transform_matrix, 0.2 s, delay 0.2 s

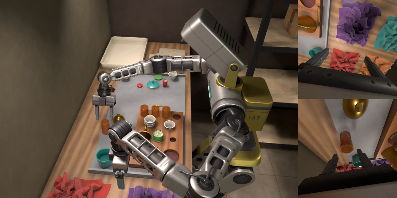R 603 -59 115, 0 44 -90, -100 0 0, 60. L 420 340 252, 0 0 -100, 0 100 0, 110. Base. Camera 274 881 1063, 8 -76 -65, -99 -10 0
right matrix: 0.000 -1.000 -0.001 0.603 -0.900 -0.001 0.437 -0.059 -0.437 0.001 -0.900 0.115; gripper: 0.060
left matrix: -1.000 -0.002 0.001 0.420 -0.002 1.000 0.000 0.340 -0.001 0.000 -1.000 0.252; gripper: 0.110
base: 0.000 0.000 0.000

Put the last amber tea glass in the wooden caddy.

right matrix: 0.000 -1.000 -0.001 0.604 -0.900 0.000 0.436 -0.058 -0.436 0.001 -0.900 0.093
